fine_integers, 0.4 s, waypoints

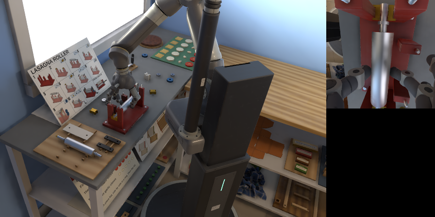R 333 295 946, -10 -9 -99, 75 65 -14, 34, tips 0 -30 175, 30 95 177, 0 27 178, -30 95 176. Base. Camera -822 657 1870, 71 -35 -62, -38 -92 8
33265,29471,94577,-12774,-28037,1922,3365,0,-2982,17504,3034,9510,17652,0,2713,17820,-3034,9474,17630,0,0,0

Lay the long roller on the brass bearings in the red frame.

33270,29463,94535,-12775,-28034,1927,4357,0,-3539,17555,3034,11943,16131,0,3281,17820,-3034,11893,16158,1,0,0
